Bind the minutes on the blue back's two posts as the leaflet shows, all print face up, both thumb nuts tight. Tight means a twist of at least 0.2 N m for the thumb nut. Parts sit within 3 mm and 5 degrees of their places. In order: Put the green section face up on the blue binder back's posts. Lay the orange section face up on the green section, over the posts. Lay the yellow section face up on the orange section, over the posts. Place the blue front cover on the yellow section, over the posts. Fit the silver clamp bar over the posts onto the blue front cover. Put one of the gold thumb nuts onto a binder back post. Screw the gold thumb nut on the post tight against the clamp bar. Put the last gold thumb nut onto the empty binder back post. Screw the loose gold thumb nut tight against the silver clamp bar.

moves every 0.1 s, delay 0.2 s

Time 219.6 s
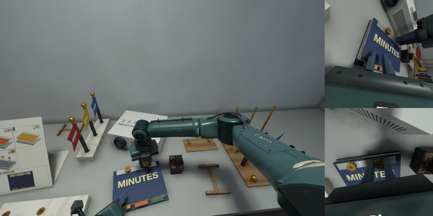C534 R479641345500600501595500532026e552570331 L461639314517557581578442524019e386572259 E478534

R500504500499553501500
R500504500499554500500
R500504500499555500500e500508496
R500504500499556500500e500507496
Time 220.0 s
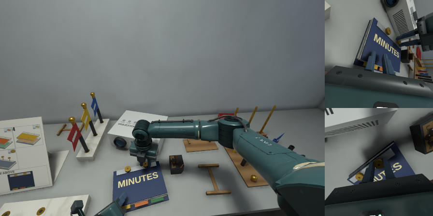C534 R479641345500600500593500462025e552574330 L461639314517557581578442524019e386572259 E478534

R501503500499556500500
R501503500499556500500
R501503500499555500500
R501503500499554500500
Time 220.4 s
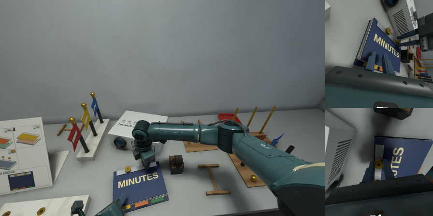C534 R479642345500600500544500410024e552576328 L461639314517557581578442524019e386572259 E478534

R501503500499555500500
R501503500499556501500e500510495
R501503500499555501500
R501503500499556500500
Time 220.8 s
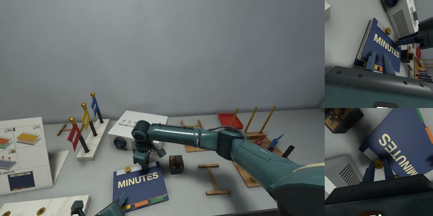C534 R479642345500600501465501406024e552581326 L461639314517557581578442524019e386572259 E478534

R501503500499555500500
R501503500499556501500
R501503500499555501500e499511493
R501503500499556501500
